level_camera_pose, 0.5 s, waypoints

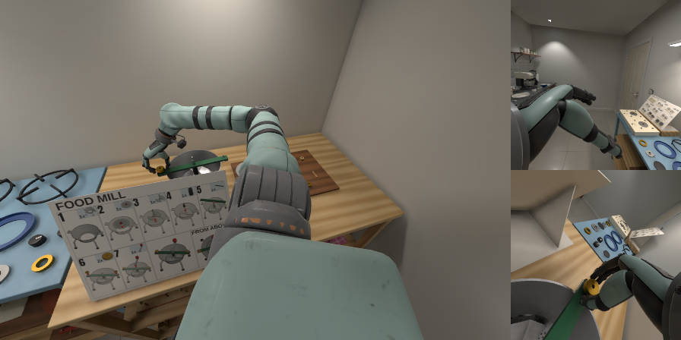R -329 462 482, 0 100 1, -91 1 -41, 32, tips 13 17 105, 18 61 105, 4 62 105. L -420 44 -263, -60 54 58, 78 27 56, 81, tips 13 10 103, 18 -89 104, 3 -89 105. Base. Head -80 43. Camera 630, 2 69 72, 100 -3 0
R418615371500600501409501459032t500500500i500500500m500500500 L395511184440554558578527556081t500500500i500500500m500500500 B500500500 E500500

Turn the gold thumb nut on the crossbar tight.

R417616370500600500477500403032t500499500 E503500
